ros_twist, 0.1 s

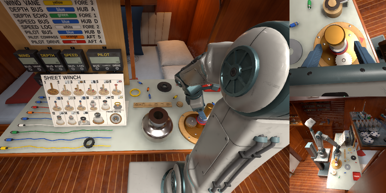R 356 -143 159, -13 -56 -82, -97 25 -1, 70. Base. Head -1 47. Camera 3 149 647, 68 -1 -73, -1 -100 0

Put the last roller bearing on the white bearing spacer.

twist: {linear: {x: 0.007, y: 0.017, z: 0.195}, angular: {x: 0.00, y: 0.00, z: 0.00}}
gripper: {position: 0.069}
cmd_vel: {linear: {x: 0.000, y: 0.000}, angular: {z: 0.00}}
head: {pan: 0.00, tilt: 0.00}
